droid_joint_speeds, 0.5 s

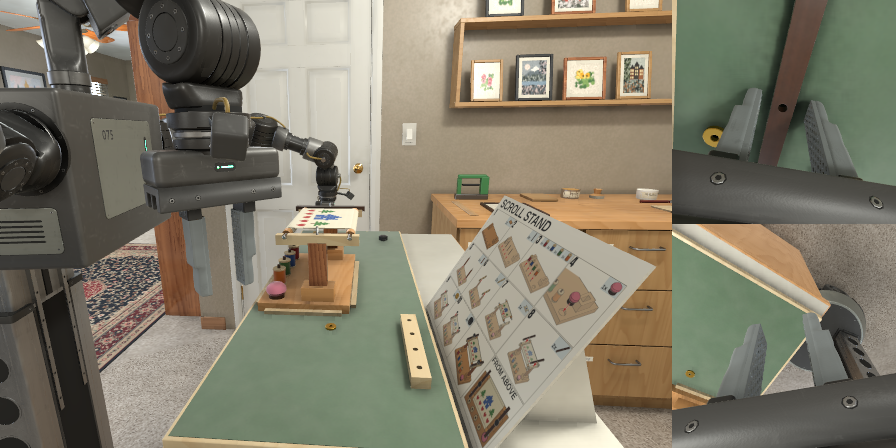R joints 146 56 -130 125 -81 28 25, 400 -399 264, 0 0 -100, -81 -59 0, 31. L joints 100 54 -127 65 -66 17 -81, 534 587 39, 0 1 -100, -6 -100 -1, 36. Torso joints 713. Base. Camera 490 -741 399, 5 97 -24, 100 -6 -1

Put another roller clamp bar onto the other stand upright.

[0.00, 0.00, 0.00, 0.00, 0.00, 0.00, 0.00, 0.72, -0.02, -0.02, -0.01, -0.04, 0.01, 0.03, -0.01, 1.00, 0.000, 0.000, 0.000, 0.000]
